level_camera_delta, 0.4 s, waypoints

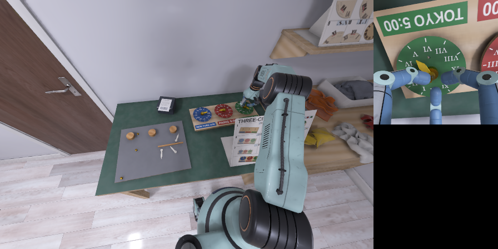R 416 658 618, -1 100 0, -89 -1 45, 19, tips 0 -17 133, 15 9 133, -15 9 133. Base. Head -7 56. Camera 734, 0 83 56, 100 0 0

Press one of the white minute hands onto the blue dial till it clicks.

R386493422499556500499t500500500i500500500m500500500 B500500500
